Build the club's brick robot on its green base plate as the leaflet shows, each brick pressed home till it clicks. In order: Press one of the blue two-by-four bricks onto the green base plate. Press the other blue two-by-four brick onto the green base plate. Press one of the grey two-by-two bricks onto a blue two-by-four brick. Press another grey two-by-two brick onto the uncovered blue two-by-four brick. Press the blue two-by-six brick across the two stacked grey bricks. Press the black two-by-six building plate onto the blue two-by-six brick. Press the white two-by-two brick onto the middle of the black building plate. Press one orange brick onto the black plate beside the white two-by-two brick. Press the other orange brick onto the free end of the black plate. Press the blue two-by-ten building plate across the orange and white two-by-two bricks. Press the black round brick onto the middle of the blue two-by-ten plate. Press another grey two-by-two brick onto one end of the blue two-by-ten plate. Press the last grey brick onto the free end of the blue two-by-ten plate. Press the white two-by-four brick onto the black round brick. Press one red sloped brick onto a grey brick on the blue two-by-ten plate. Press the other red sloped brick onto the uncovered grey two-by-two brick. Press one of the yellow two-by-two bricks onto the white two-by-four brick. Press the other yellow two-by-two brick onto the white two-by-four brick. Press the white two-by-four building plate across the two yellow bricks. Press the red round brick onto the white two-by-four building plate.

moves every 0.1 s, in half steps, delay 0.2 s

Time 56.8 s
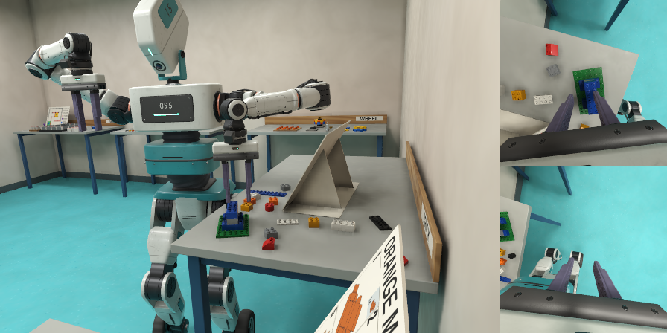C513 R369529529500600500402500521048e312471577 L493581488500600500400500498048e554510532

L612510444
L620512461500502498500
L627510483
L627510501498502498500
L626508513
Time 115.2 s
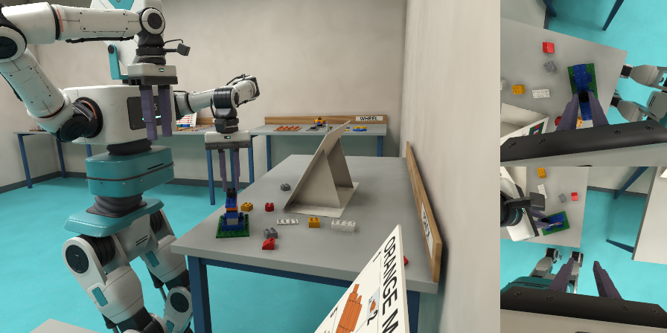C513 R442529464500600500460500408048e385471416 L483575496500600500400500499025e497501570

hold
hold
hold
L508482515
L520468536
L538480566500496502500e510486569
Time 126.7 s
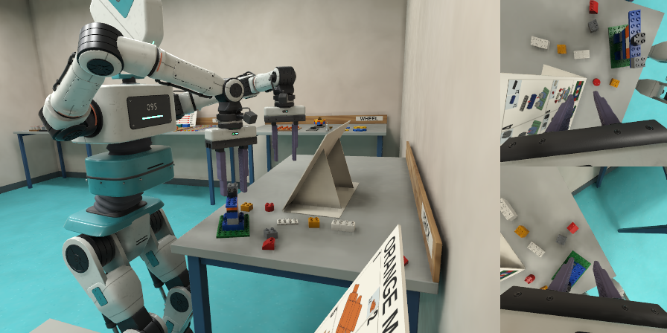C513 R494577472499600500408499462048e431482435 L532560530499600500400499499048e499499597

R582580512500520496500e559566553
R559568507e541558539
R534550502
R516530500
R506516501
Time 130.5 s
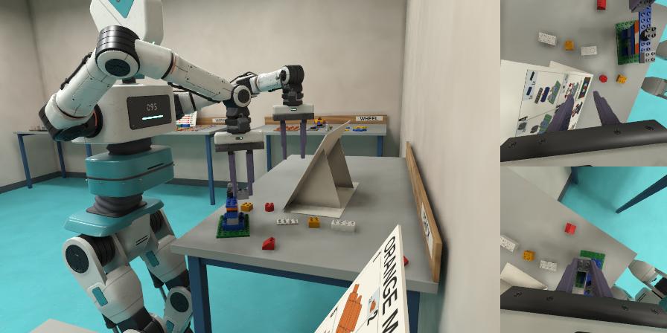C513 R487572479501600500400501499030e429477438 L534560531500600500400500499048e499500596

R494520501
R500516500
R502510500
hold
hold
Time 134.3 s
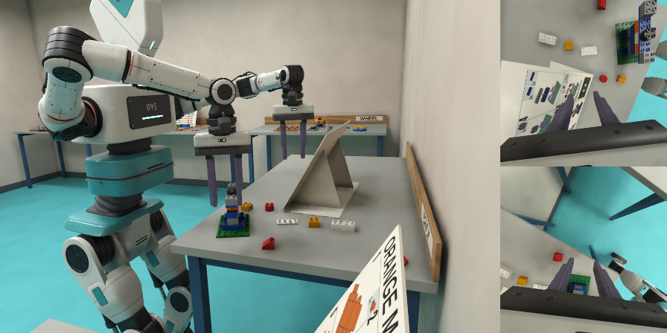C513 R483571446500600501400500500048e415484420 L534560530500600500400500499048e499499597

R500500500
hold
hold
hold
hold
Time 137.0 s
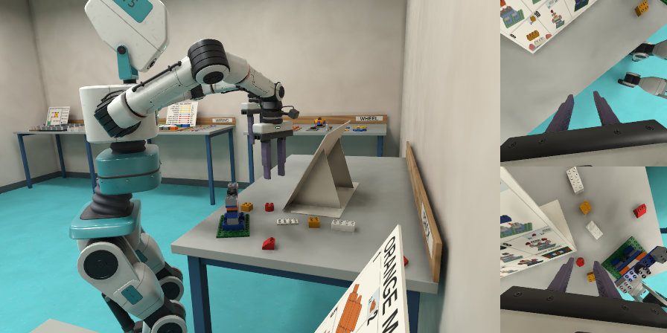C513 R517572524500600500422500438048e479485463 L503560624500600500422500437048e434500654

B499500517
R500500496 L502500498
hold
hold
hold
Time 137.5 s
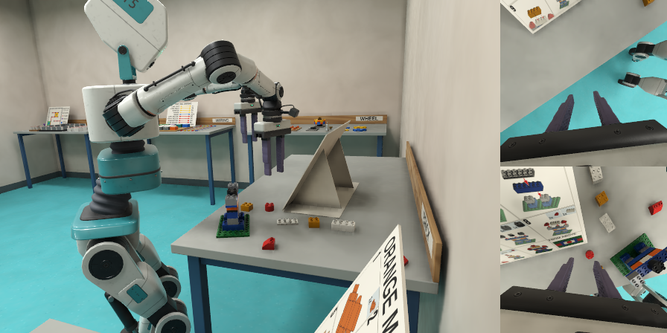C513 R517572531500600500425500434048e483485467 L498560630500600500426500433048e428499656

R500500502
hold
hold
R500472498
R503448488
R512452450500494500500
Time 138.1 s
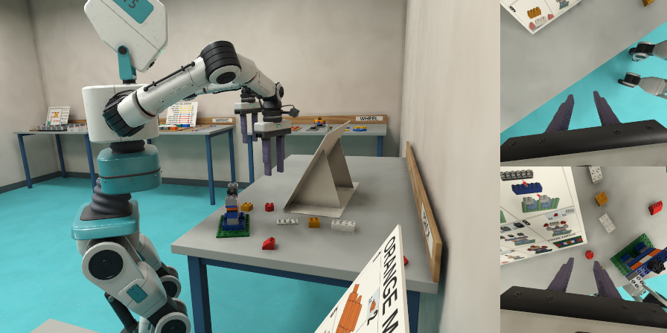C513 R517572531500600500425500433048e482484467 L498560630500600500426500433048e428499656

R522474411500486500500
R527506392500480500500
R529530390498478500500e481544426
R533544391498476500500e482546436
R540548395500474500500
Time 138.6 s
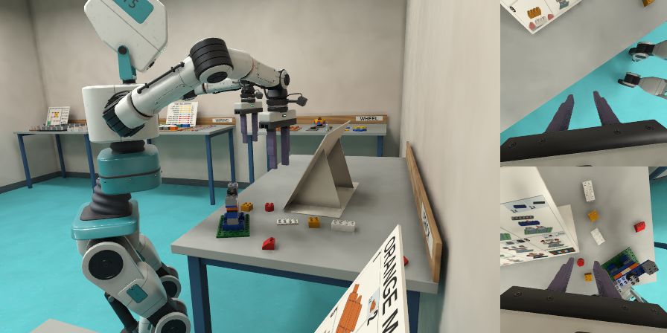C513 R522565512500600501433501425048e477489450 L498560630500600500426500433048e428500656

R555550407500474500500
R571554423498476500500
R590554445498476498500
R601552466498478498500
R593546483498486498500
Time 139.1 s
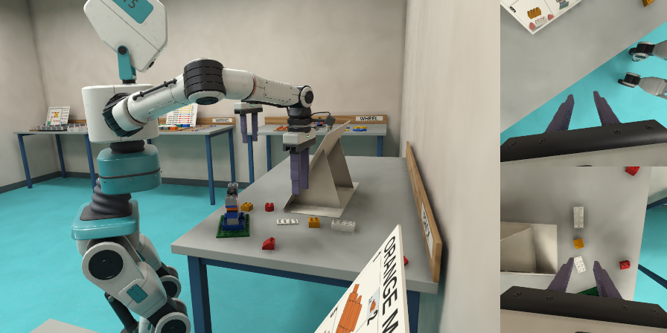C513 R538579486499600501453500412048e478500446 L498560630500600500426500433048e428499656

R584540494500492498500
R572538499500494498500
R552540500
R532534502
R515522504
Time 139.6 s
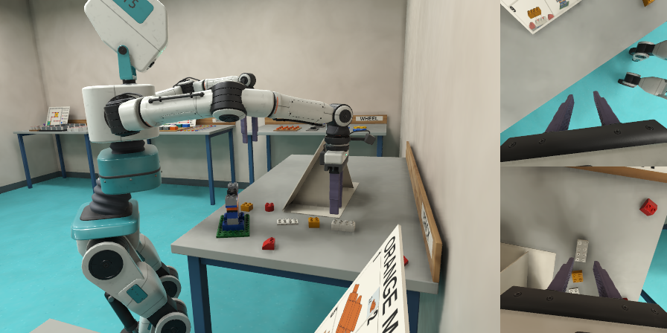C513 R560591482499600500463500407048e489513467 L498560630500600500426500433048e428499656

R504512503
R502504502
hold
hold
hold
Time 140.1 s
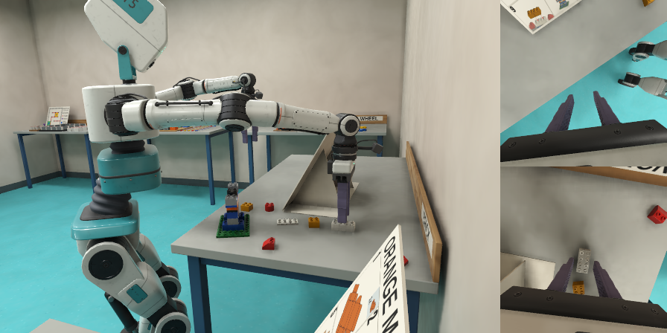C513 R563596482500600500463500407048e490516470 L498560630500600500426500433048e428499656

hold
hold
R500500498
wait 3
R500518500
R498534500
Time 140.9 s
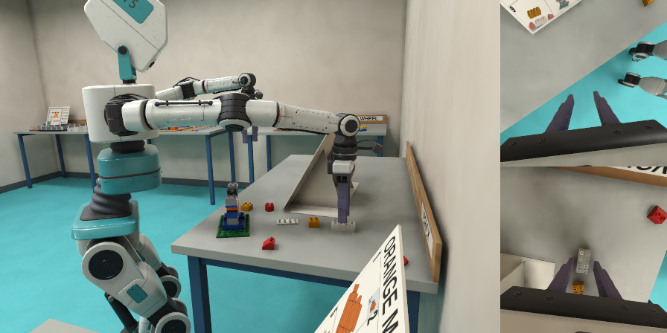C513 R563596482500600500463500407048e490515470 L498560630500600500426500433048e428499656

R500532500
R502518500
R500508502
hold
R500500500
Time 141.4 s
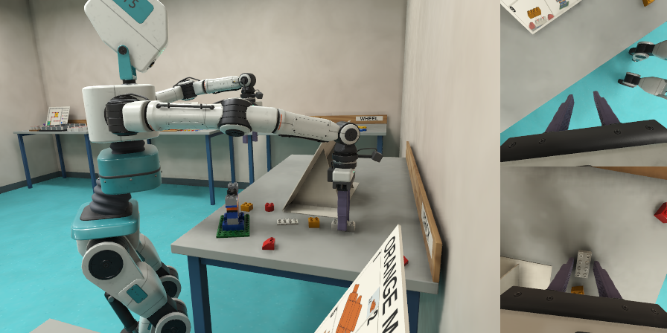C513 R563602482500600500463500407048e490519472 L498560630500600500426500433048e428499656

R500500500500500500460
R500500500500500500460
R500500500500500500460
R500500500500500500460
R500500500500500500490
R500500500500500500490
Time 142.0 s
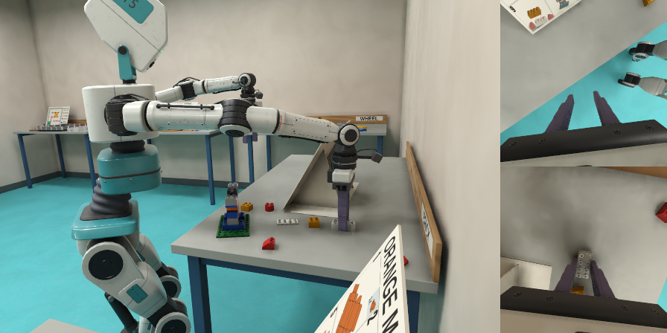C513 R563602482500600500463500407031e490519472 L498560630500600500426500433048e428499656

R500500500500500500490
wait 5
R490476501
R476452503500502500500
R455448507502512500500e478434430
R435456512502522500500e469436423
R421460513500530502500e461450424
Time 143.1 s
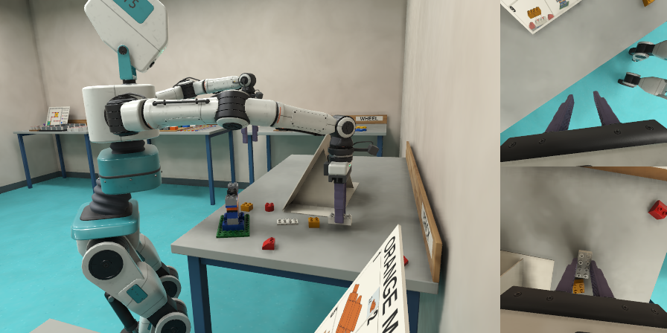C513 R556593483501600500457500410030e487510461 L498560630500600500426500433048e428500656

R405458517500544502500e457470423
R394458521500556502500
R390456521502564502500
R388458519502568504500
R388458519500568504500
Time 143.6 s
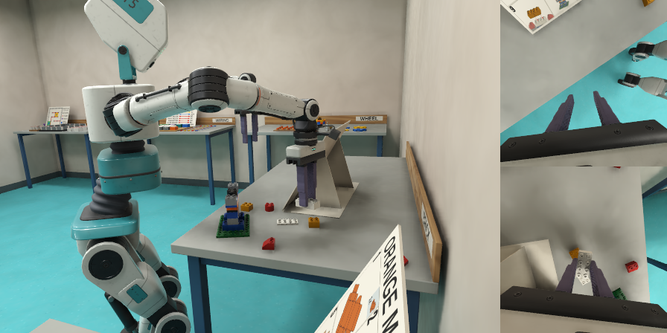C513 R532583487502600500423501436030e474500440 L498560630500600500426500433048e428500656

R388458521500566504500
R388458521500560504500
R388458519500552504500e464494470
R390462519500538502500e467492476
R397470518498524502500
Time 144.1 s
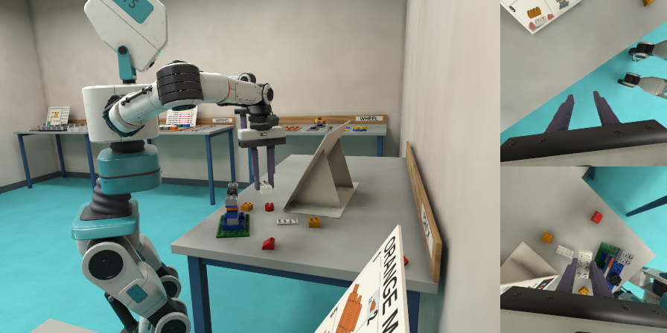C513 R498570493501600501400501492030e462498428 L498560630500600500426500433048e428499656

R421488513498512504500
R451504510
R478516505
R494518501
R500514500
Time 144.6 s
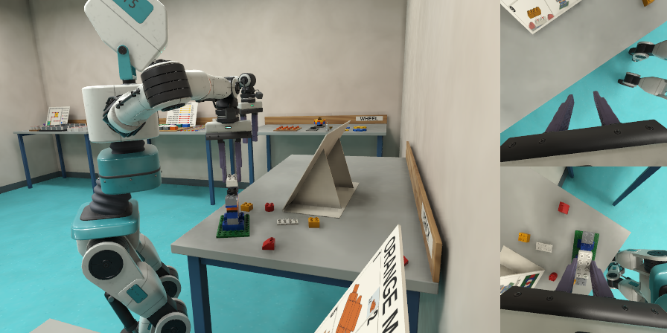C513 R483570496500600500400500500030e459499425 L498560630500600500426500433048e428499656

R502508500
hold
R500500500
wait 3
R500504500
R500510502
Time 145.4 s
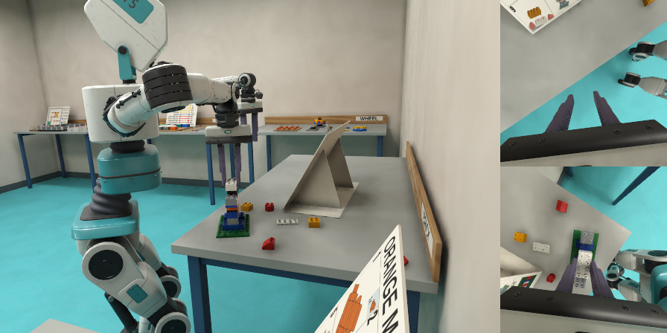C513 R483571496500600500400500500030e459499425 L498560630500600500426500433048e428499656

R498508502
R498504502
R500502502
R504500500
R504500498
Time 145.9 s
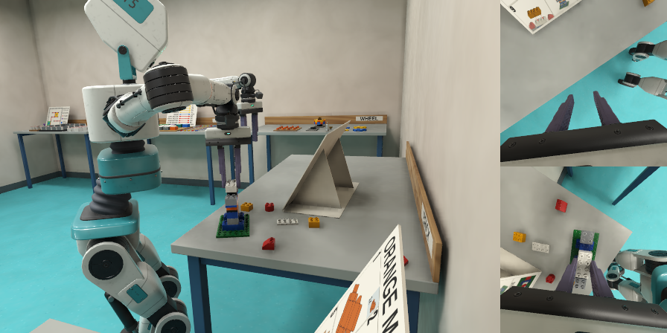C513 R483572496500600500400500500030e460499425 L498560630500600500426500433048e428499656

R500502496
R498510498
R498516500
R498516500500500500500
hold
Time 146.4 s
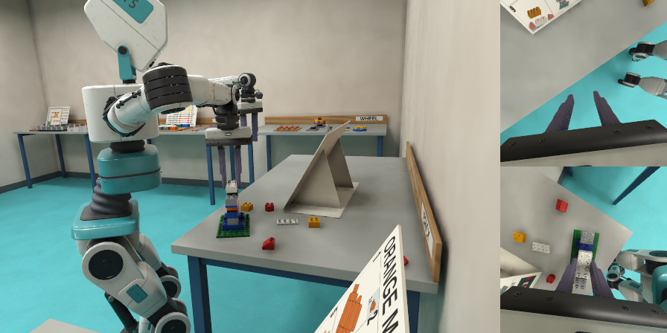C513 R483573496500600500400500500030e459500425 L498560630500600500426500433048e428499656

hold
R500506500
R500500500500500502518
hold
R498500502500500500500
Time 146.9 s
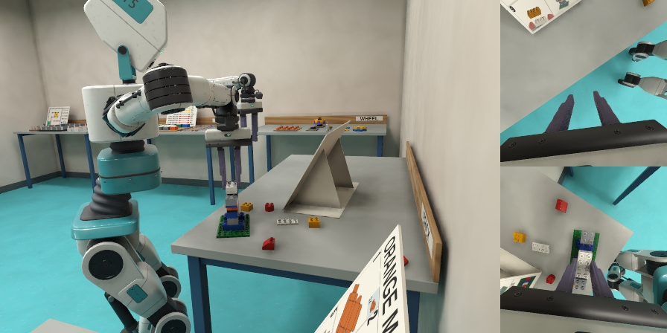C513 R483573496500600500400500500030e459500425 L498560630500600500426500433048e428500656

hold
R500498500
hold
hold
hold
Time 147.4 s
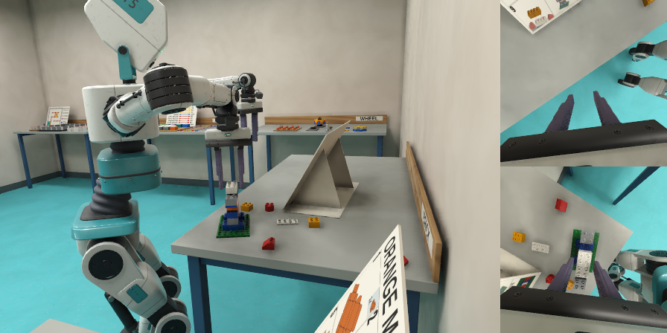C513 R483573496500600500400500500048e459500425 L498560630500600500426500433048e428499656

R502478496
R502458486
R508464451
R514482414
R516502395
R517518393
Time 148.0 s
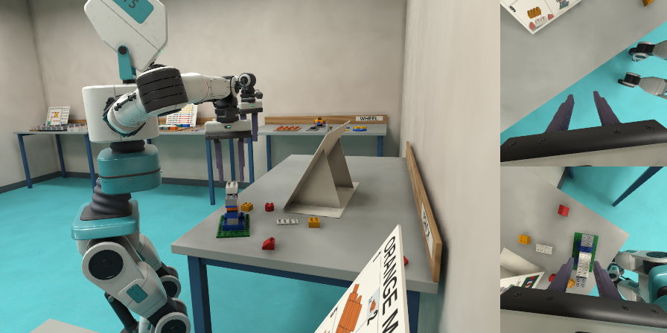C513 R484566489500600501400500500048e451506418 L498560630500600500426500433048e428499656

R518526397
R515526404
R511522422
R509516444
R507508471
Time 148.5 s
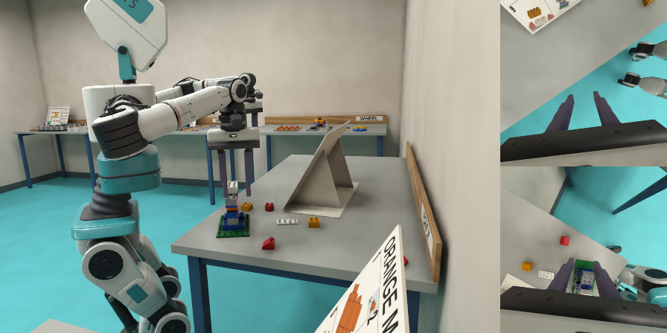C513 R489572460500600501400500500048e434523411 L498560630500600500426500433048e428499656

R501502490
hold
hold
B501500501
B509500507
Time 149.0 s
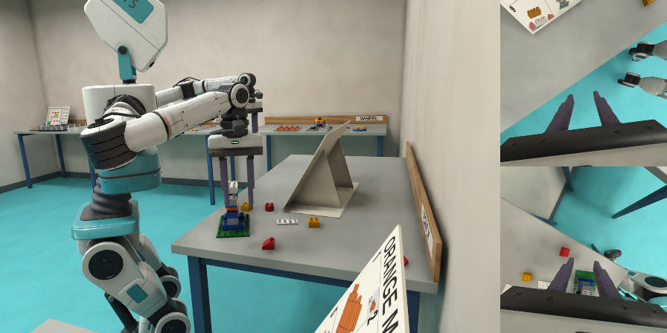C513 R490573456500600500400500500048e432524411 L498560630500600500426500433048e428499656

B524500519
R504502502 B539501531
R506502503 L505506505 B549502538
B552502540
R500500502 B547501536
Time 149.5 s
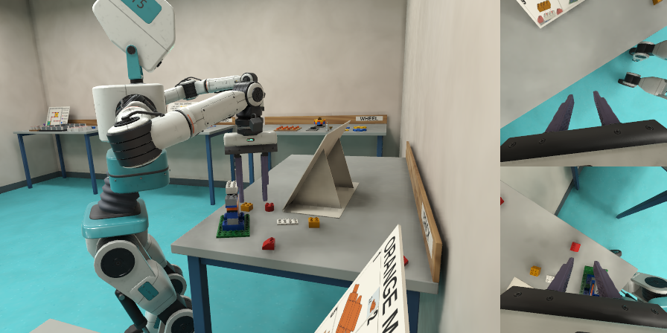C513 R511573471500600500400500492048e457524421 L504560645500600500432500427048e432499665

B535501528
B519501516
R496498497 L498496496
hold
R498500496
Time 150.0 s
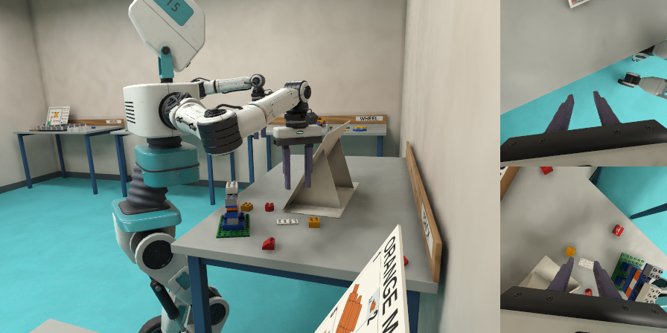C513 R532573489499600500402499483048e483523434 L510561662500600500439499421048e436500674

hold
hold
hold
hold
R518506480
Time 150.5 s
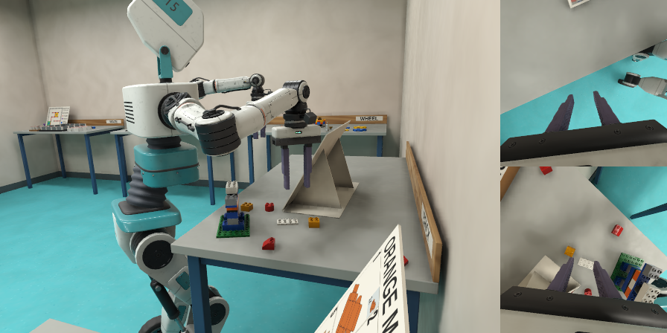C513 R530573487500600500401500483048e482524433 L509560660500600500439500421048e436500674

R539514455500498500500
R558522433500490500500
R571526419500478500500
R578528412500470500500
R580530410500466498500
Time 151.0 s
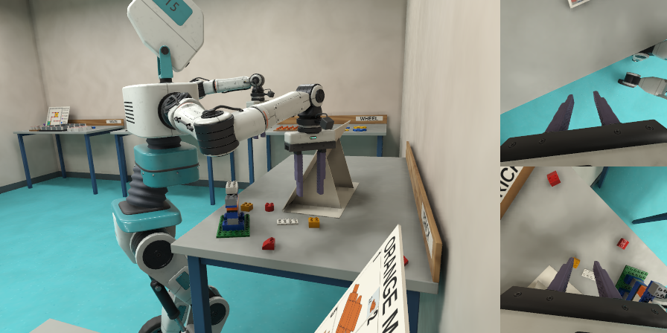C513 R545578472499600501404499472048e481523433 L509560661500600500439500421048e436499674

R580530408498462498500
R580528408498460498500
R580528410498464496500
R578528412498468496500
R569526423498476498500
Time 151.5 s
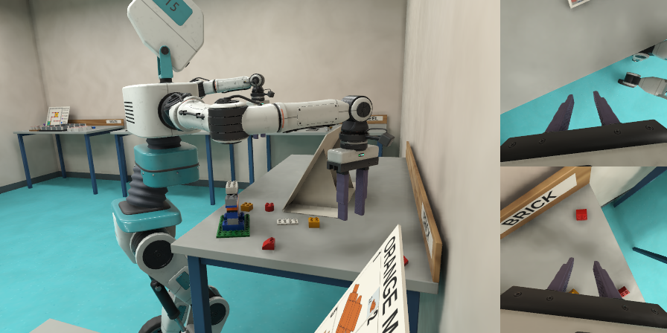C513 R564585449499600501417500444048e491517437 L509560661500600500439500421048e436499674

R559526437500484498500
R550526446500490498500
R539530457498494498500
R529530472
R516522486
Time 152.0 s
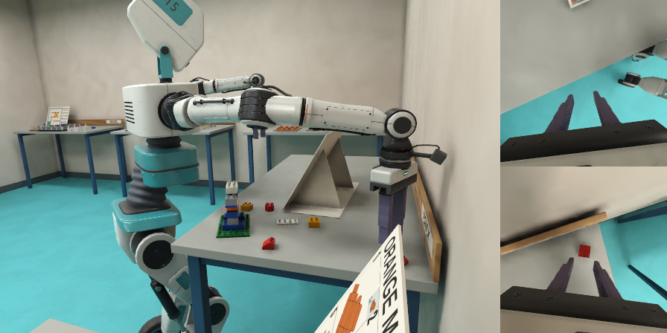C513 R579592432499600501426500432048e508514451 L509560661500600500439500421048e436499674

R505514495
hold
hold
R502504500
R500518500
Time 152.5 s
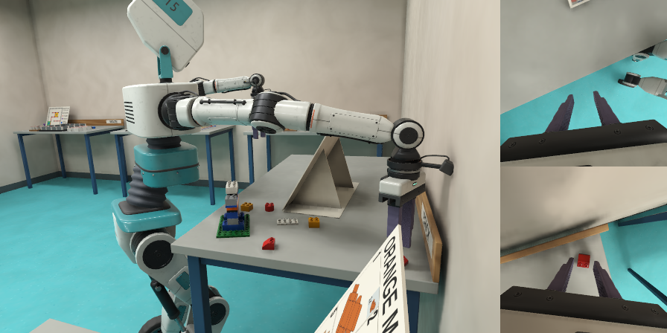C513 R581596431500600500426500432048e511516455 L509560661500600500439500421048e436499674

R500530500
R500528500
R500520500
hold
hold
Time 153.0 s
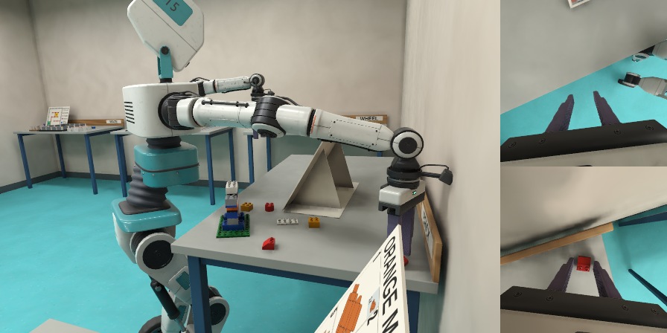C513 R581602430500600500426500432048e512519457 L509560661500600500439500421048e436499674

R500500500500500500460
R500500500500500500460
R500500500500500500460
hold
R500500500500500500469
hold
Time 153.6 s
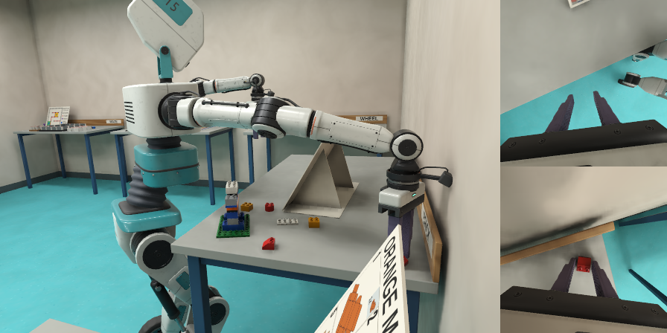C513 R581602431500600500426500432030e512519457 L509560661500600500439500421048e436499674

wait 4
R494484517
R484470538
R475466563
R469472580
R465474595
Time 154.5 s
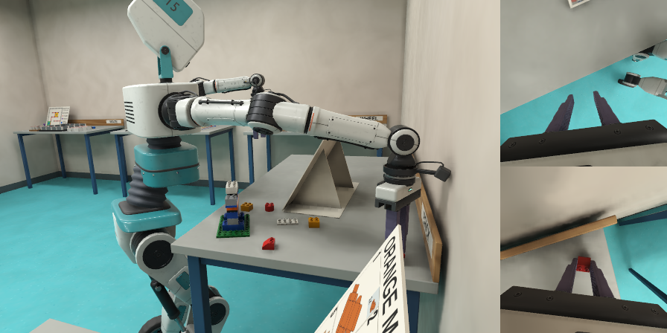C513 R579598436500600500426500432030e505514448 L509560661500600500439500421048e436499674

R460474605
R457474612
R457476612
R459476612
R459478610
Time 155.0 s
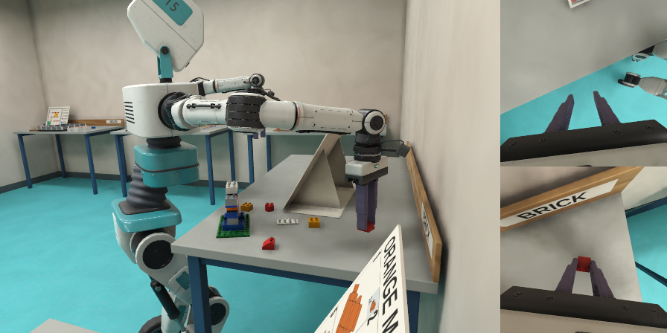C513 R567590466501600499426500432030e496514441 L509560661500600500439500421048e436500674

R463480593
R472486570
R483492542e509488509
R492498517
R498500504
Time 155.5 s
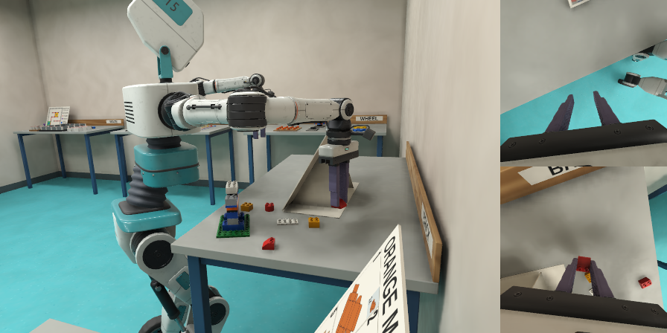C513 R559585487500600500426500432030e499513443 L509560661500600500439500421048e436499674

hold
hold
B498500496
B495500484
B491500469
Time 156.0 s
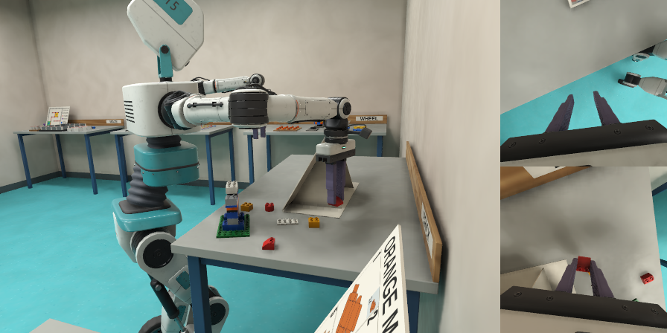C513 R559585488500600500426500432030e498512443 L509560660500600500439500421048e436499674

R500502496 L502498496 B487501455
R498500496 B484501445
R498500498500502500500 L500500498 B482501436
R500500498 B481501431
R500500498 B480501429
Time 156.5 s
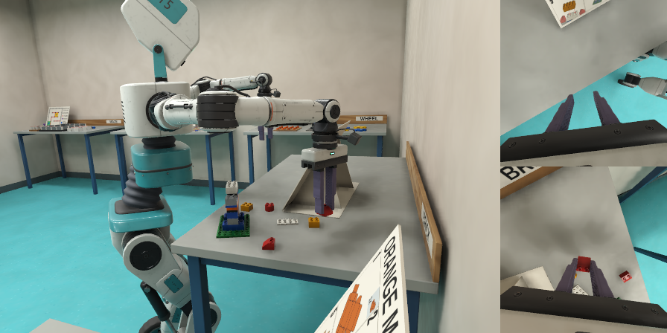C513 R538585459500600500415500447030e470512426 L521560638500600500425500433048e451499664

L500500500 B480501432
B482501437
B485501446
B488501458
R502500502 L500500502 B492501471
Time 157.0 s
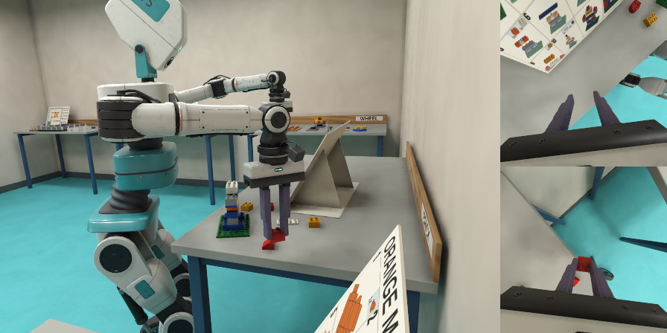C513 R501585427500600500405500470030e428512411 L529560604500600500411500454048e468499647

B496500486
R502500504 L500500504
hold
hold
hold
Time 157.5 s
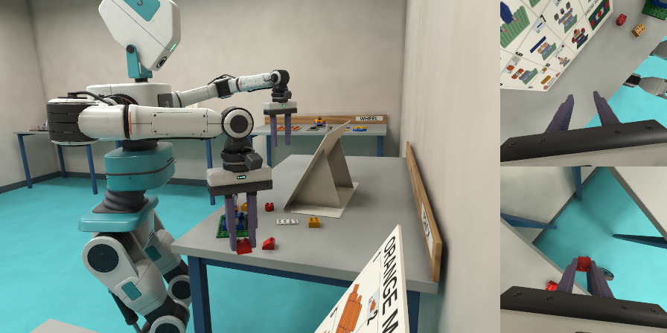C513 R493585422500600500403500475030e419512410 L530560597500600500409500459048e471499643

R497492525
R492482553500502500500
R487470578500506500500
R485464596500512500500
R485462607500516500500
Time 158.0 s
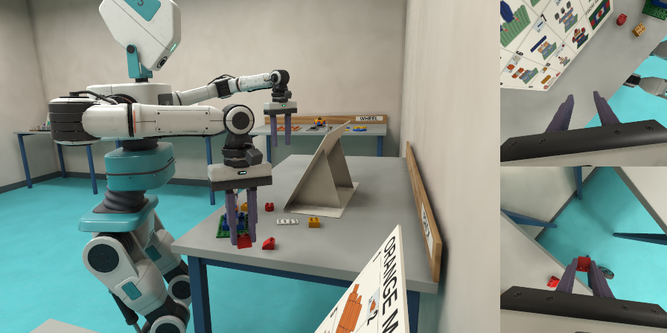C513 R491582430500600500403500477030e419512410 L530560597500600500409500459048e471499644

R485462609502518500500
R483462609502518502500e542472513
R483464609502518502500e551466518
R485466609502514500500e555464524
R484472603502510500500
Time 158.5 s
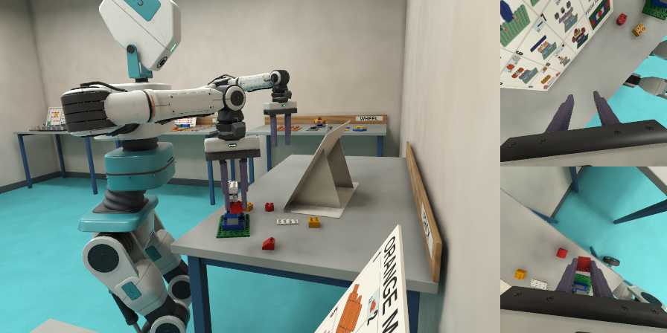C513 R486571462500600499400500494030e429505413 L530560597500600500409500459048e471499643

R487488580502506502500
R492504553
R497514527
R499518508
R500516500
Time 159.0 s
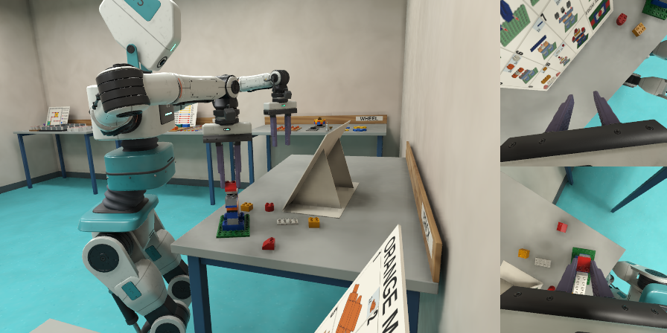C513 R483569481500600500400500499030e441500419 L530560597500600500409500459048e471499643

R500510498
hold
hold
hold
hold
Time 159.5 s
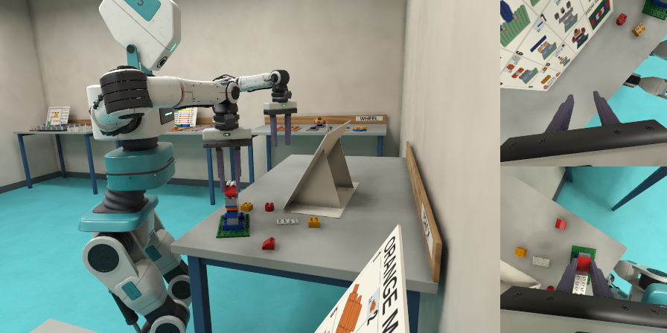C513 R483571481500600500400500499030e441501419 L530560597500600500409500459048e471499644

hold
R501488508500502498500
R500480514500504498500
R499492512
R500510504
R500514500
R500510498
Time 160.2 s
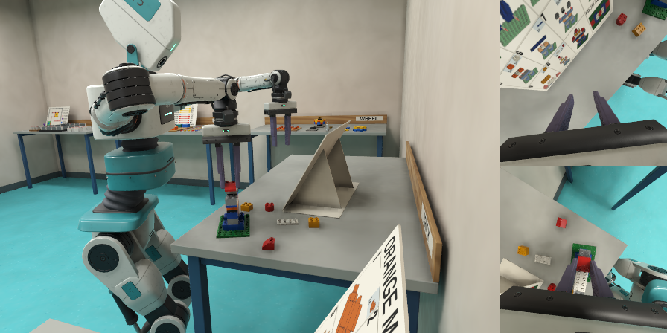C513 R483570483500600500400500500030e442500420 L530560597500600500409500459048e471499644

hold
hold
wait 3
R498506502
R498510502
R498508500500498500500
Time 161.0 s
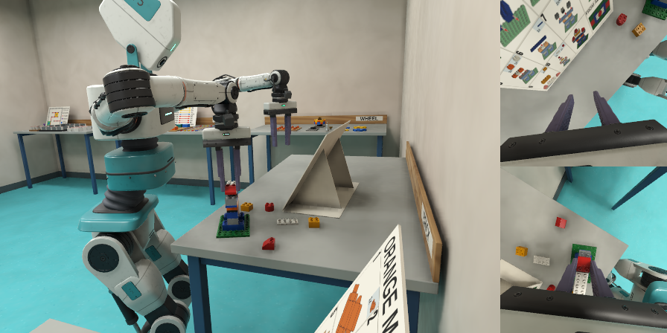C513 R483571483500600500400500500030e442501420 L530560597500600500409500459048e471499644

R498504500
R500502502
hold
R502502500
R502504498
